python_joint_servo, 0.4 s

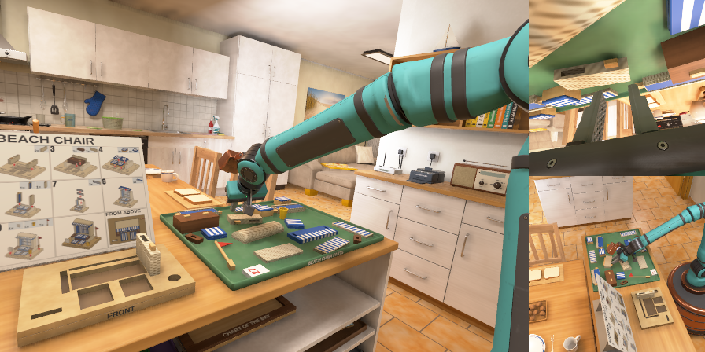R joints -29 1 114 -37 28 46, 718 290 872, 69 6 -72, -15 99 -6, 28. Base. Camera -127 427 1136, 95 -24 -18, -22 -97 9
arm.servo_j([-0.503, 0.022, 1.998, -0.641, 0.485, 0.808])
arm.gripper.move(0.028)
base.move(0.000, 0.000, 0.000)

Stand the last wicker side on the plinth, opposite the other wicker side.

arm.servo_j([-0.480, 0.034, 2.021, -0.677, 0.419, 0.898])
